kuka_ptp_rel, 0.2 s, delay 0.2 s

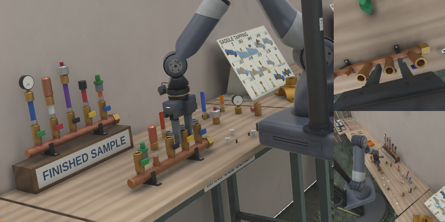R joints -54 40 98 0 41 40, 302 336 84, 1 0 -100, 26 -97 0, 48. Torso joints 507. Base. Camera -971 1297 562, 79 -57 -24, -60 -79 -13

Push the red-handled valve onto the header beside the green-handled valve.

PTP_REL {A1 0.17, A2 -1.67, A3 -0.44, A4 0.47, A5 2.53, A6 -0.52}
